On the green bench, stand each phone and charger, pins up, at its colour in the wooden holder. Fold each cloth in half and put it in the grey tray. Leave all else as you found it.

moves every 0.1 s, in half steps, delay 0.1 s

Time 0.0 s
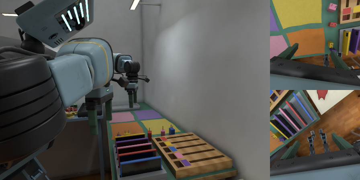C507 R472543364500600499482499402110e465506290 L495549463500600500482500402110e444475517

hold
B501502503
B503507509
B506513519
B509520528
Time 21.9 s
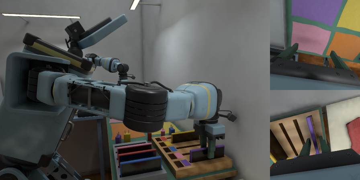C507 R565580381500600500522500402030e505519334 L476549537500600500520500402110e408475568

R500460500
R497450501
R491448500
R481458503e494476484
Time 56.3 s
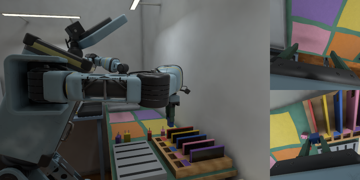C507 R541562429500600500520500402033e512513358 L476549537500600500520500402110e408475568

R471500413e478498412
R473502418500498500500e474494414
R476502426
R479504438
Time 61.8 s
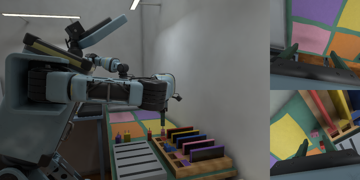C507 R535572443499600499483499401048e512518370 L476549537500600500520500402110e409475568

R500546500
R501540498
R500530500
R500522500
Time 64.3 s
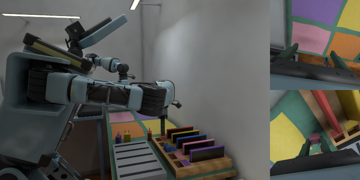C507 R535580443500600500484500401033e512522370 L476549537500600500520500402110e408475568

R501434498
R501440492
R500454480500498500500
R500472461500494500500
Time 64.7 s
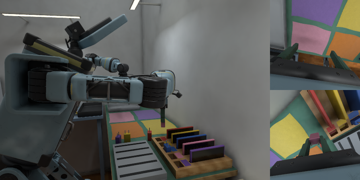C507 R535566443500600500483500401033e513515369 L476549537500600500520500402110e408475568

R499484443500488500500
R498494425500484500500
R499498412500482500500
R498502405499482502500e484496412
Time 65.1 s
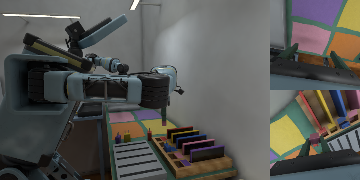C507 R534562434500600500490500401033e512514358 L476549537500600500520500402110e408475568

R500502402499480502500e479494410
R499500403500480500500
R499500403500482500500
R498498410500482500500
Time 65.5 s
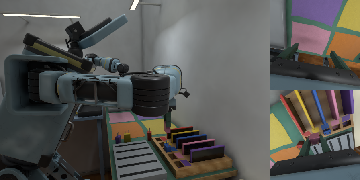C507 R534562410500600500506500400033e507513338 L476549537500600500520500402110e408476568

R500500415497484501500
R500504430498486499500
R501508444500488500500
R500516461500492500500
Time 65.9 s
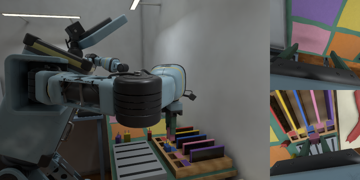C507 R534563393500600500518500402033e500513324 L476549537500600500520500402110e408476568

R500524476
R499536488
R500542496500498500500
R501538498
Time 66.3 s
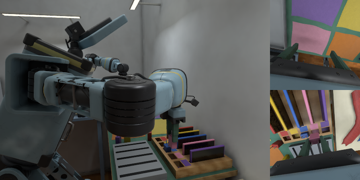C507 R533568387500600500521500402033e497515319 L476549537500600500520500402110e408476568

R500526500500500500500
R500512500
hold
hold
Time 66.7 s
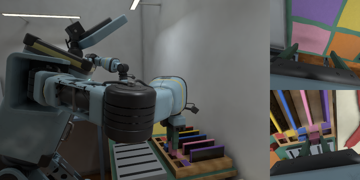C507 R534573386500600500522500402033e496518319 L476549537500600500520500402110e408476568

hold
R500506500
R498514499
R498520499
R500520500
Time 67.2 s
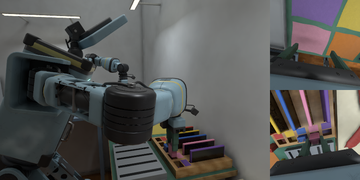C507 R533576386500600500522500402033e496518319 L476549537500600500520500402110e408476568

R502522501e501502503
R500524500
R500522500
R500520500
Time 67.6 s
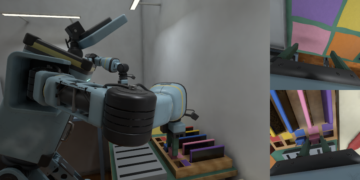C507 R533580386500600500522500402033e496519319 L476549537500600500520500402110e408475568

R500510500
R499504502
hold
hold
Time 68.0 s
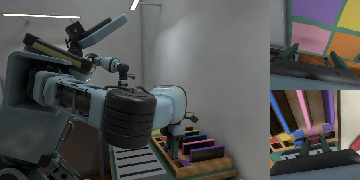C507 R533582386500600500522500402033e496520319 L476549537500600500520500402110e408475568

R500500500500500500510
R500500500500500500504
hold
R500500500
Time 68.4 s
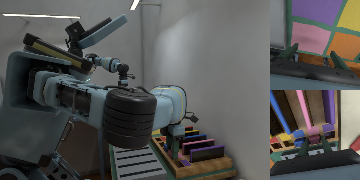C507 R533582386500600500522500402037e496520320 L476549537500600500520500402110e408475568

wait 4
R500490500
R500478500
R500464500
R500452500
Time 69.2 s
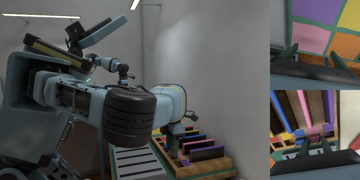C507 R533580386500600500522500402037e496520319 L476549537500600500520500402110e408475568

R499446502
R495448502
R485460509500502500500
R474474519500506500500
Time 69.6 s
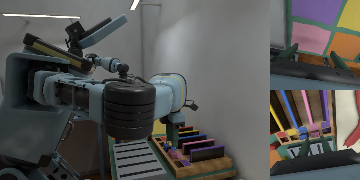C507 R533570387500600500522500402037e496516319 L476549537500600500520500402110e408475568

R458490530500510500500
R447498540500512500503
R438502547500512500500e514500522
R429504552499514502500e518500528
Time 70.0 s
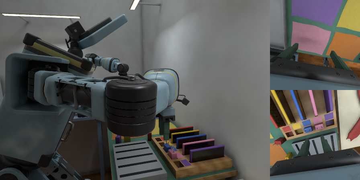C507 R525566393501600500516500401040e498515321 L476549537500600500520500402110e408475568

R426502555501516503500
R423502556502516501500
R424502554500516500500
R424504554499516502503
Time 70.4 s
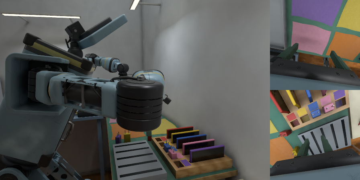C507 R509567404500600500504500400040e502516328 L476549537500600500520500402110e408475568

R426502555501514503500
R426502555502514501503
R426502553500516500500e524508570
R427504551499516502500e521504577
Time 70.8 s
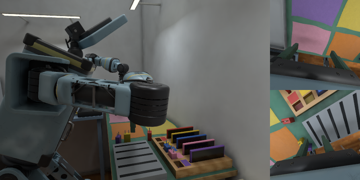C507 R493567416500600500493500400044e508518341 L476549537500600500520500402110e408475568

R436502546499512502500
R448502538502510501500
R461506529502510501500
R471512520500508500500
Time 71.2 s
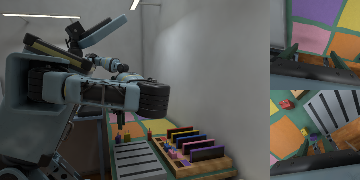C507 R480568426500600500483500401044e511520356 L476549537500600500520500402110e409475568

R482522512
R489530506
R494540504
R499546502
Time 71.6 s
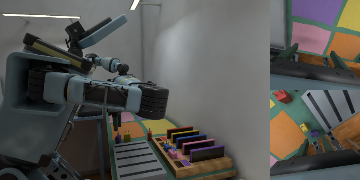C507 R475572429500600500480500402044e511523362 L476549537500600500520500402110e408475568

R500544500
R500540500
R500532500
R500522500
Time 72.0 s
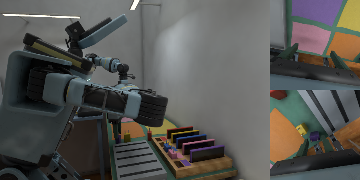C507 R475582429500600499480500402044e510529361 L476549537500600500520500402110e408475568

R500510500
hold
R500500500
hold
R500500500500500500496
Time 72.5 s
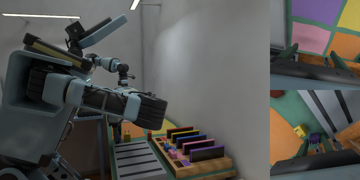C507 R475585429500600500480500402044e509530361 L476549537500600500520500402110e408475568

hold
R500500500500500500496
hold
R500500500500500500496
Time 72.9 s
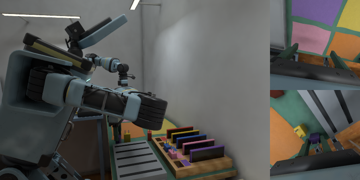C507 R475585429500600500480500402036e509530361 L476549537500600500520500402110e408475568

hold
R500500500500500500496
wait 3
R500490500
R500478500
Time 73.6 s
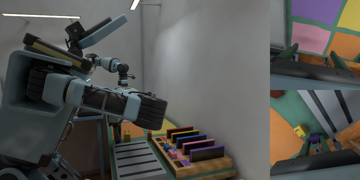C507 R475585429500600500480500402033e509530361 L476549537500600500520500402110e408475568

R500464500
R500452500
R500440500
R500436500
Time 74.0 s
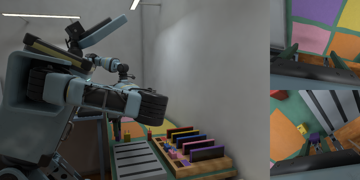C507 R475577429500600500480500402033e510526361 L476549537500600500520500402110e408475568

R506444496
R513456490
R525472478499496502500
R538482464500492500500
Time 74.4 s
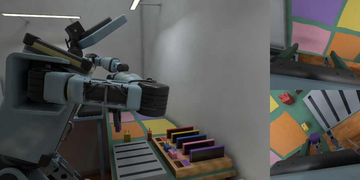C507 R476566428500600500480500402033e512520361 L476549537500600500520500402110e408475568

R553492454500488500500
R561498446500486500500e484488418
R568502440500488500500e477488413
R569502439501488498500
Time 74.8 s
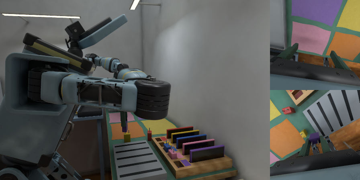C507 R487563419500600500488500401033e509517346 L476549537500600500520500402110e408475568

R571500438501486498500
R571500438498486499500
R571500438498486499500
R571500439498486499500
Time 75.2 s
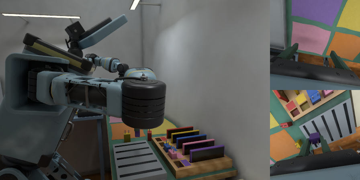C507 R501563406500600500498500400033e503516329 L476549537500600500520500402110e408476568

R571500439498486499500
R570500437500486500500
R570500437501486498500
R569500439499486497500
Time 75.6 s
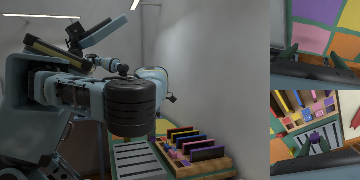C507 R516563392499600500508500400033e496515318 L476549537500600500520500402110e408476568

R564500445498488499500e485490480
R557500451500490500500e489490486
R547502457501490498500
R536508468499492497500
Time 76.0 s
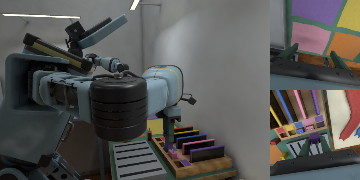C507 R528563381499600500517500401033e492513313 L476549537500600500520500402110e408475568

R525514478498496499500
R516522488500498500500
R508532492500498500500
R503540497
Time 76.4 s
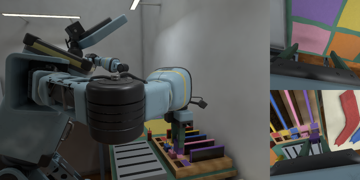C507 R536566375500600500522500402033e491514312 L476549537500600500520500402110e408475568

R501534498
R500522500
R500510500
hold
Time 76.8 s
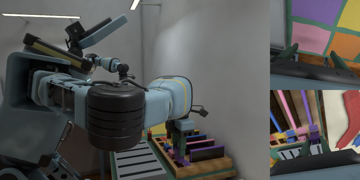C507 R536573374500600500522500402033e491517312 L476549537500600500520500402110e408475568

hold
hold
R497506501
R497514501
R497520501
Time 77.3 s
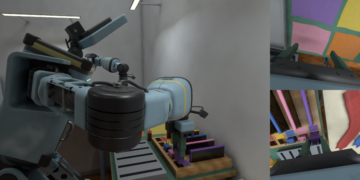C507 R536574374500600500522500402033e491517312 L476549537500600500520500402110e408475568

R500520500
R500522500
R500524500
R500524500
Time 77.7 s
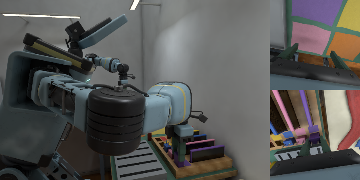C507 R536578374500600500522500402033e491519312 L476549537500600500520500402110e408475568

R500520500
hold
R500504500
hold
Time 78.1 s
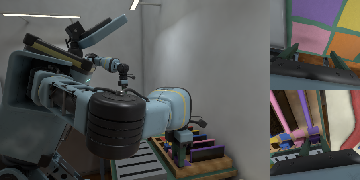C507 R536582374500600500522500402033e491520313 L476549537500600500520500402110e408475568

hold
R500502500500500500510
R500502500500500500504
hold
hold
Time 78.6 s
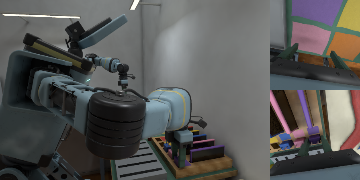C507 R536583374500600500522500402037e491521313 L476549537500600500520500402110e408475568

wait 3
R500490500
R500476500
R500460500
R500450500
